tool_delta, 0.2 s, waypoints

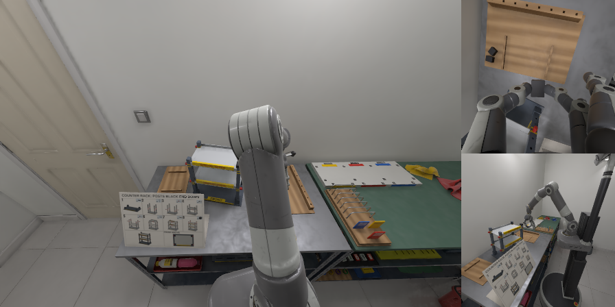R 252 660 618, 14 98 14, 20 11 -97, 21, tips 0 -24 175, 30 95 177, 0 21 177, -30 95 176. Base. Camera 906, 0 64 77, 100 0 0

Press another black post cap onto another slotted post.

R439434425509492475486t500512496i500501499m500482493r500501500 B500500500
